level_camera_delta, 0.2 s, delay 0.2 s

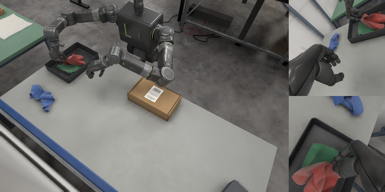R -536 957 1009, 33 87 36, -59 49 -64, 0, tips 12 36 125, 22 49 125, 6 53 126, -12 47 122, -27 49 109. L -259 851 782, -14 99 1, 99 14 -10, 27, tips 15 -26 124, 21 -68 125, 4 -68 125, -13 -68 122, -28 -70 109. Base. Camera 1883, 2 80 59, 100 -3 0

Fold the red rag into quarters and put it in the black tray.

R491514492501522499500t507535483i497481491m499490494r500500500l500500500 L500500500500500500499t500500500i500500500m500500500r500500500l500500500
